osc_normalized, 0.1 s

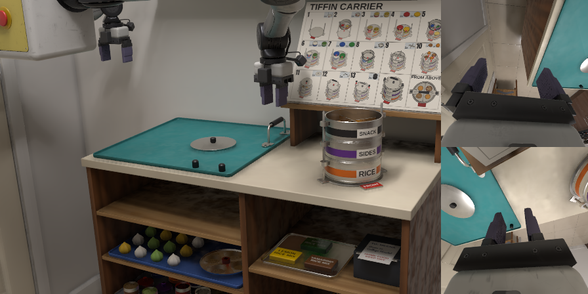R 492 -369 165, 0 -1 -100, -11 -99 1, 37. L 559 300 238, 0 0 -100, 0 -100 0, 94. Base. Camera -860 -1215 532, 76 58 -29, 60 -80 -5

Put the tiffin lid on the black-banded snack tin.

[0.008, 0.142, -0.036, 0.000, 0.002, -0.007, 0.28, 0.000, 0.000, 0.000, 0.000, 0.000, 0.000, -1.00, 0.000, 0.000, 0.000]
